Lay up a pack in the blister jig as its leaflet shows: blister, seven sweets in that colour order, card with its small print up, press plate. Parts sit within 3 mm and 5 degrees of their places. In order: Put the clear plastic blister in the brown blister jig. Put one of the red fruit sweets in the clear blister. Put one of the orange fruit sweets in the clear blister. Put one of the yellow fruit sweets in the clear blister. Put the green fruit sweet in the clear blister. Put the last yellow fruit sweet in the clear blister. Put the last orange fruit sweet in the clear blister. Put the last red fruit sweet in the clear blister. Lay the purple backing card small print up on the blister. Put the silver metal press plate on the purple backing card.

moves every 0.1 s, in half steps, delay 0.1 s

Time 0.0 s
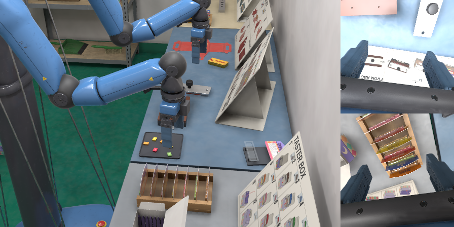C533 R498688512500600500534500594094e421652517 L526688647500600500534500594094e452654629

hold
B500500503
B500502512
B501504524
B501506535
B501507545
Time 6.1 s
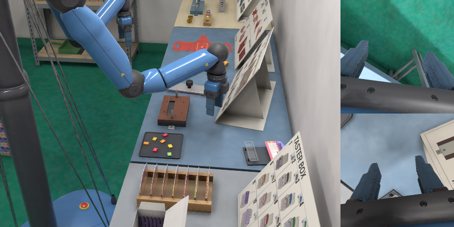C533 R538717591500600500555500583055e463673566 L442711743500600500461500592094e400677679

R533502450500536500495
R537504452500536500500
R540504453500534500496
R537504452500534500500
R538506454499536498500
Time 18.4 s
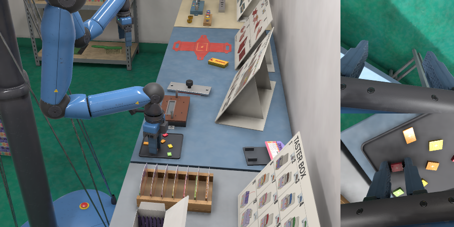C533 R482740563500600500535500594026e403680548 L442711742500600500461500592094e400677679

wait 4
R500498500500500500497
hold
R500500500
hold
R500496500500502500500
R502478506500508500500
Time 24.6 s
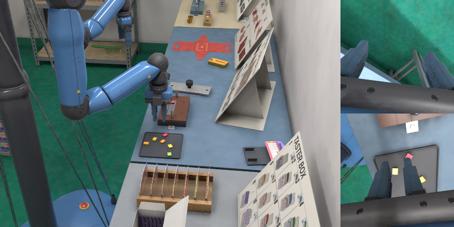C533 R484725588500600500599500487024e419683549 L442711742500600500461500592094e400677679

R446526426
R461530444
R477532467
R490524485
R498512497
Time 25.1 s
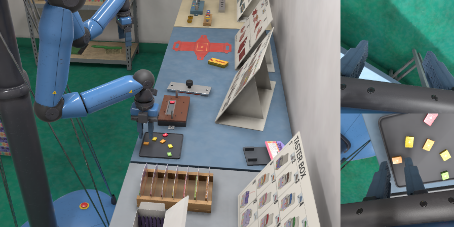C533 R473733573500600500599500486027e401679542 L442711742500600500461500592094e400677679

hold
hold
hold
R500512500500500500497
R500524500500502500500
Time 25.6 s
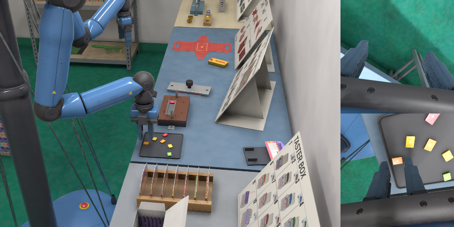C533 R473734573500600500599500486027e400679542 L442711742500600500461500592094e400677679

R500522500
R500516500
R500510500
R500506500
hold
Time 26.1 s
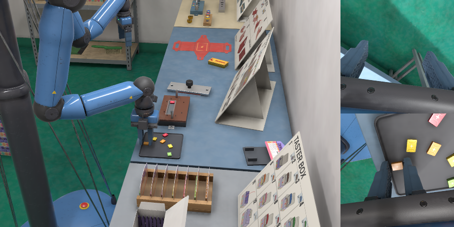C533 R473739573500600500599500485024e400679542 L442711742500600500461500592094e400677679

hold
R500500500502500499491
hold
R500500500
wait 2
R503478505
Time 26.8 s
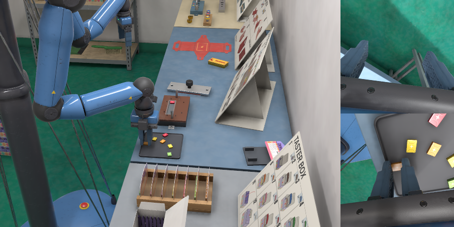C533 R473739573500600500599500485018e400679542 L442711742500600500461500592094e400677679

R510458515
R529454538
R545458561
R553464573498498501500
R555468576
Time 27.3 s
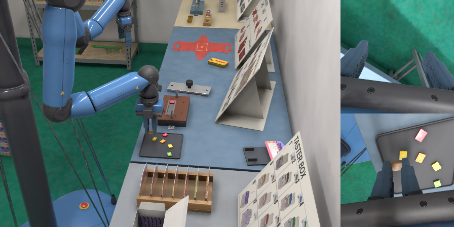C533 R479730581500600500599500485018e409681544 L442711742500600500461500592094e400677679

R555470579
R550472579
R550480582
R547490584
R531502590
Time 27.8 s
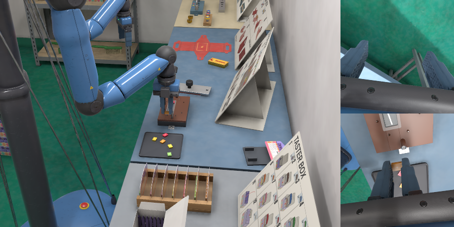C533 R494723603500600499599500486018e432682557 L442711742500600500461500592094e400677679

R515512595
R500520595
R493522588
R491526567502498499500
R493526542
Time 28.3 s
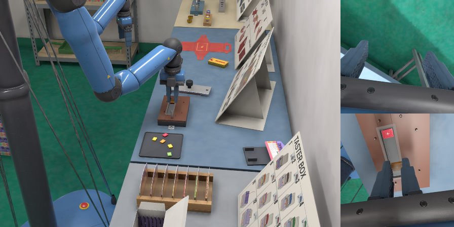C533 R498726628500600499599500486018e443679572 L442711743500600500461500592094e400677679

R497520517
R501510504
hold
R499500498
hold
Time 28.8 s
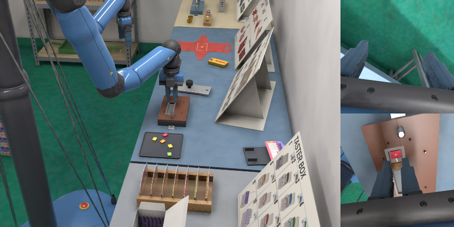C533 R498731634500600499599500487018e445678575 L442711742500600500461500592094e400677679

hold
R500508500
R500514500
R500512500
R500508500
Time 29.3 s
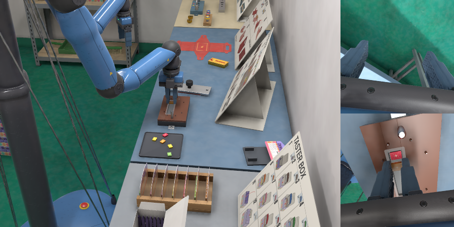C533 R497732634500600500599500487018e444678575 L442711743500600500461500592094e400677679

R498504501
R500500503500500500503
hold
hold
hold
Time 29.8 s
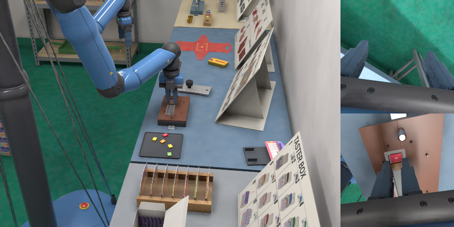C533 R498734634500600500599500487018e444678575 L442711742500600500461500592094e400677679

hold
hold
hold
R500480490501490502500
R502464479501480502503
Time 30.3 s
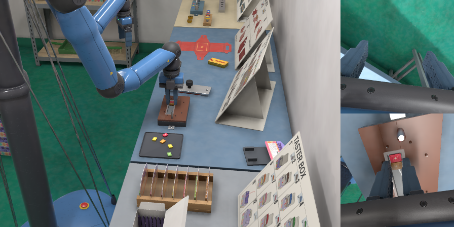C533 R498733634500600500599500488020e444678575 L442711743500600500461500592094e400677679

R508464463500472500500
R509474447500466500500
R509480440500464500500
R508484438500464500500
R501486438498464501500
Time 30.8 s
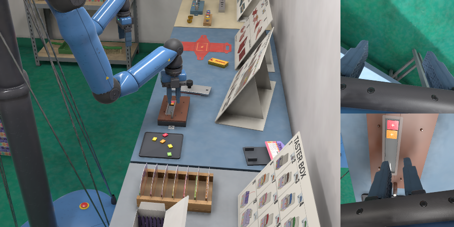C533 R500725621500600501598500518023e442680569 L442711742500600500461500592094e400677679

R490488441497462500500
R479492442499462498500
R473496443500464500500
R471500445500464500500
R469504446500462500503
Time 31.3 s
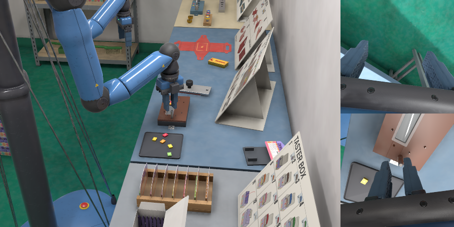C533 R495723605500600500586500551023e434682559 L442711743500600500461500592094e400677679

R469508446498462501500
R471512445498464501500
R471516445500464500500
R471518447500462500500
R471518447499462498500
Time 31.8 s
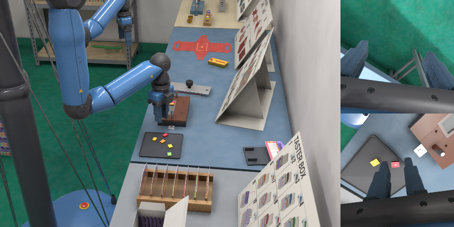C533 R487726590500600501562500578026e421683550 L442711743500600500461500592094e400677679

R472520449497464500500
R477528460498468501500
R486532473500472500500
R492524486500484500500
R498512497
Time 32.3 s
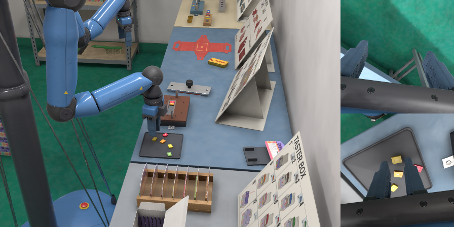C533 R481733580500600500536500593026e410681545 L442711742500600500461500592094e400677679

R500504500
hold
hold
R501512502
R501524502
R501522502
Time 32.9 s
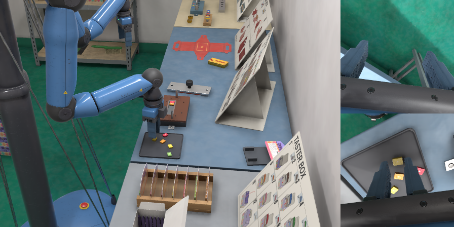C533 R481735580500600500535500593026e409681545 L442711742500600500461500592094e400677679

R500516500
R500510500
R499506498
R500502500
hold
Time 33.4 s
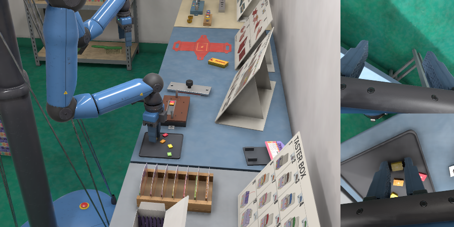C533 R481739580500600500535500593026e409681545 L442711742500600500461500592094e400677679

R500500500500500500488
hold
hold
hold
hold
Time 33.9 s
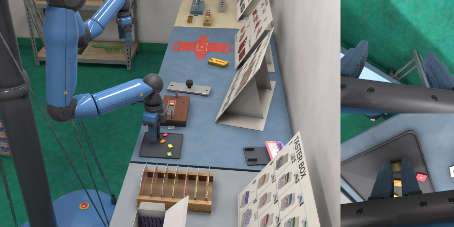C533 R481740580500600500536500593018e409681545 L442711742500600500461500592094e400677679

hold
R503478505500508500500
R506458513500518500500
R514458527500528500500
R521466541500534500500
R526470548500536500500
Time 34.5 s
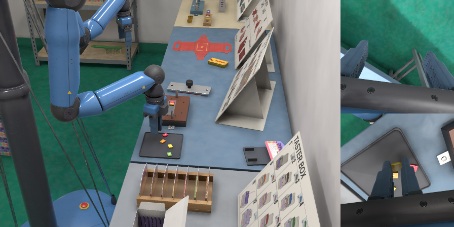C533 R483732584500600500550500586018e412682546 L442711742500600500461500592094e400677679

R527472549500538500500
R527474549500538500500
R527474549501536502500
R527476549501536502500
R530480550502538499500
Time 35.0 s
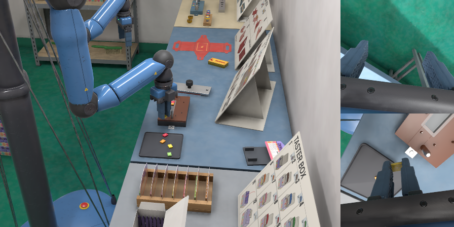C533 R491725598500600500577501563018e425683553 L442711742500600500461500592094e400677679

R533486548502538499500
R536492548500536500500
R531500552500536500500
R522506556500538500500
R508508558502538499500
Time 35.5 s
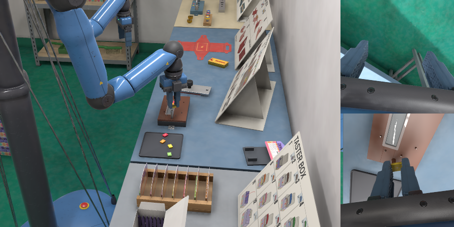C533 R500723612500600500595501532018e438681562 L442711742500600500461500592094e400677679

R497510558502536499500
R488516557502536499500
R484518555500536500500
R486524546500534500500
R490526534502528499500
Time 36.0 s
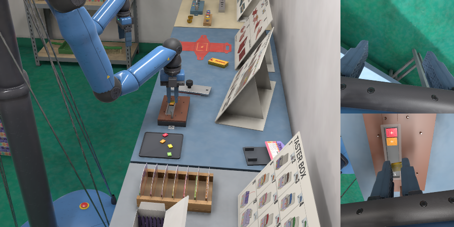C533 R498727627500600499600500497018e443679570 L442711742500600500461500592094e400677679

R493520517502516499500
R498510504
hold
hold
hold
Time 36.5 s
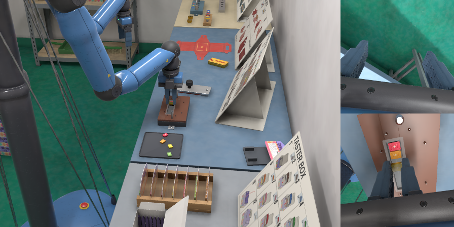C533 R497731631500600500599500487018e443679572 L442711742500600500461500592094e400677679

hold
R500506500
R500514500
R500514500
R500508500
R501504502
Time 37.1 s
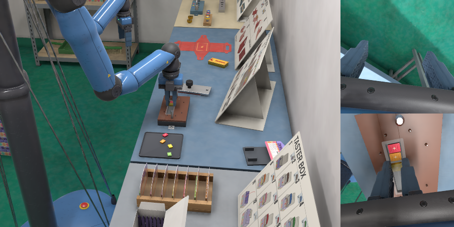C533 R497733631500600500599500487018e443679572 L442711743500600500461500592094e400677679

R500500503500500500510
R500498503500500500503
hold
R500500500
hold
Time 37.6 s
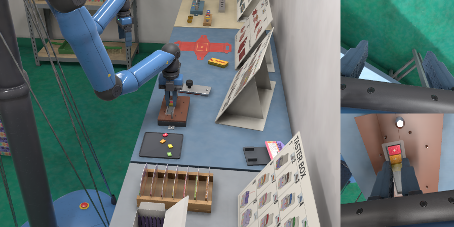C533 R497733631500600500599500487018e443679572 L442711743500600500461500592094e400677679

hold
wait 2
R503482493500492500500
R506464484500482500500
R508464470500474500500
R512474458500468500500
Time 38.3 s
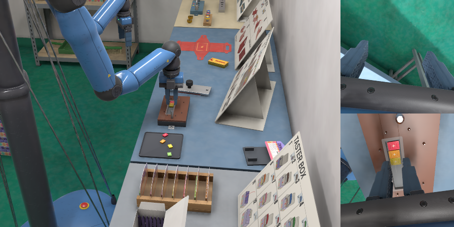C533 R498730630500600500600500494021e443679572 L442711743500600500461500592094e400677679

R515480451498466501500
R513482449498466501503
R511484449500466500500
R508488448500466500500
R504490446500464500500
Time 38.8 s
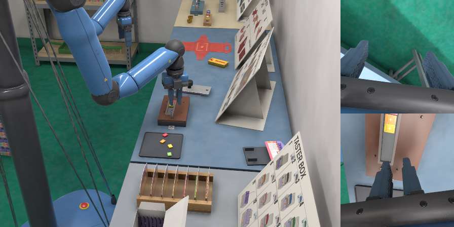C533 R501724616500600500597500525021e441680566 L442711742500600500461500592094e400677679

R498494445500464500500
R494498446498466501500
R493500444497466500500
R494502446499466498500
R495506447500466500500
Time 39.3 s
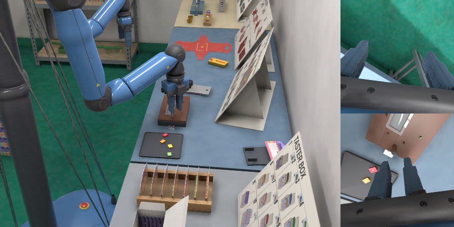C533 R500722601500600500583500556024e435682559 L442711742500600500461500592094e400677679

R494506446500466500500
R494506446500464500500
R494508446498464501500
R494508446498466501503
R492506447499466498500
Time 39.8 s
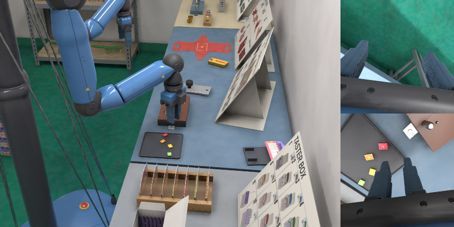C533 R499724586500600500559500580024e428683554 L442711742500600500461500592094e400677679

R491508445499466498500
R492508447500464500500
R492510447500464500500
R494510446497466500500
R494510446497466500500
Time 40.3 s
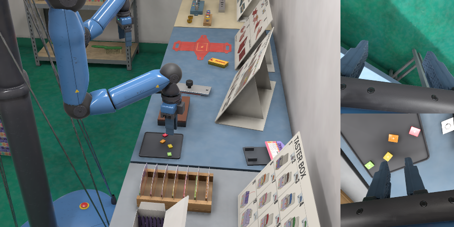C533 R496727571500600501529499596027e421683551 L442711742500600500461500592094e400677679

R493512449500466500500
R492514450500466500500
R494520460498468501500
R495526472498472501500
R499520484499484498500
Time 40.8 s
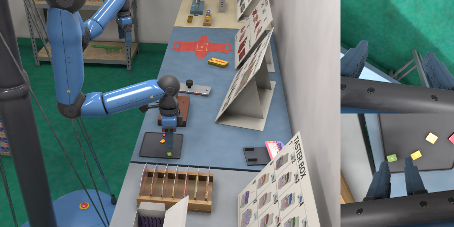C533 R495731558500600500498500600027e416683551 L442711742500600500461500592094e400677679

R499510496
R501504502
hold
hold
hold
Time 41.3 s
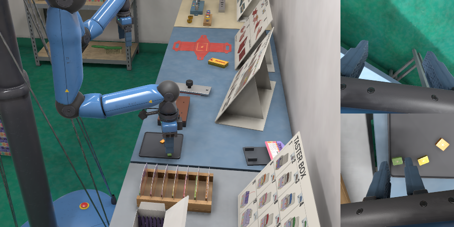C533 R494734556500600500491500600027e415682551 L442711743500600500461500592094e400677679

R500512500500498500497
R500524500500498500497
R500522500
R500516500
R500510500
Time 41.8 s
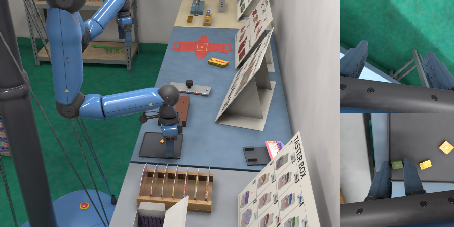C533 R495738556500600500490500599024e415682551 L442711742500600500461500592094e400677679

R500506500
hold
hold
R500500500500498500491
hold
R500500500500500500500
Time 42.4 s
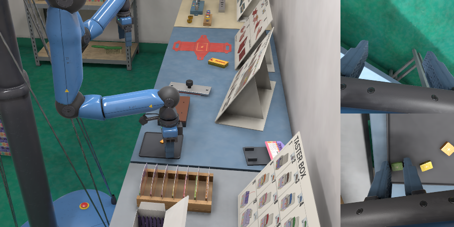C533 R495739556500600500489500599024e415682551 L442711742500600500461500592094e400677679

hold
hold
hold
hold
hold
R501480504500508500500
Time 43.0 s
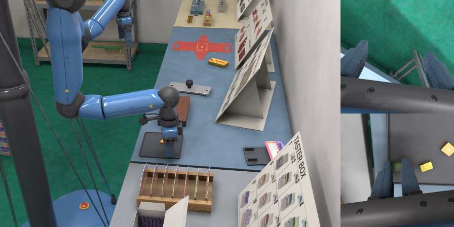C533 R495739556500600500489500599018e415682551 L442711742500600500461500592094e400677679

R501462512500518500500
R504464527500526500500
R507474541500532500500
R509480548501534502500
R508484550501534502500
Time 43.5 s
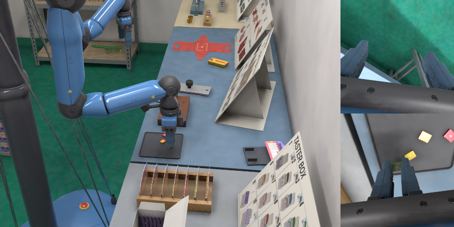C533 R496732563500600499511501599018e417683551 L442711742500600500461500592094e400677679

R508484550500536500500
R508484550502536499500
R508486550502534499500
R507486551501534502500
R507486551501536502500
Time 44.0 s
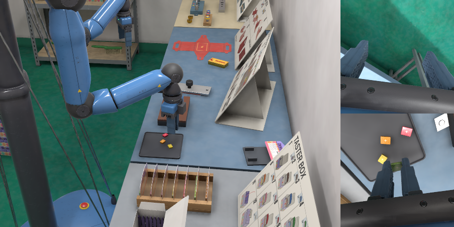C533 R498728577500600499544501590018e423683552 L442711742500600500461500592094e400677679

R508488550500536500500
R508488550502534499500
R508486550502534499500
R507486551500534500500
R505488553501536502500
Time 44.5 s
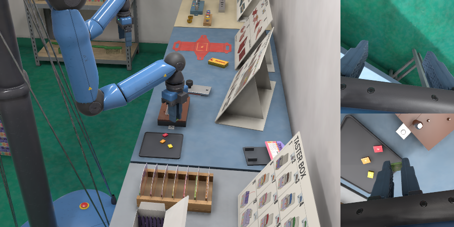C533 R501724591500600499571500570018e431683555 L442711742500600500461500592094e400677679

R507490551503536500500
R507492551502534499500
R507496551500534500500
R505500553500536500500
R503504554500536500500
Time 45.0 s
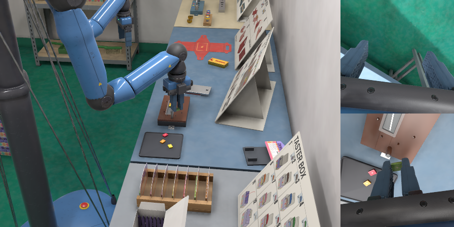C533 R503722606500600500591500542018e438681561 L442711742500600500461500592094e400677679

R498506553500534500500
R491508550502534499500
R485510549502534499500
R480512545502536499500
R477518540500534500500
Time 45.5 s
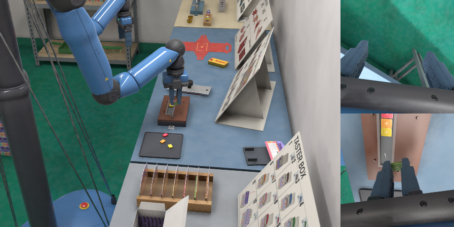C533 R501725620500600499599500510018e442680567 L442711743500600500461500592094e400677679

R480524534501532502500
R484526526501528502500
R492518513502516499500
R497510502
hold
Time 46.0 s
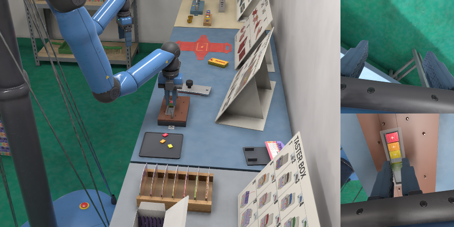C533 R497730627500600500599500487018e442679570 L442711743500600500461500592094e400677679

hold
hold
R500506500
R500514500500498500500
R500514500
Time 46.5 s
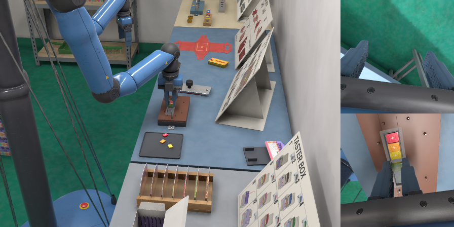C533 R497732627500600500599500487018e441680570 L442711743500600500461500592094e400677679

R500510500
R500504500
R501500502500500500510
R500498503500500500503
hold
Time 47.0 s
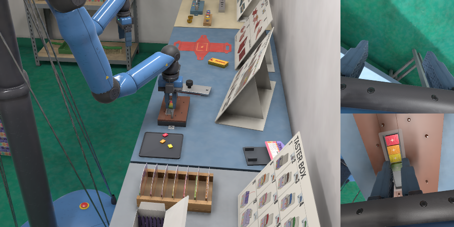C533 R497734627500600500599500488018e441680570 L442711742500600500461500592094e400677679

hold
hold
hold
hold
R504484495500492500500
R508470487500482500500
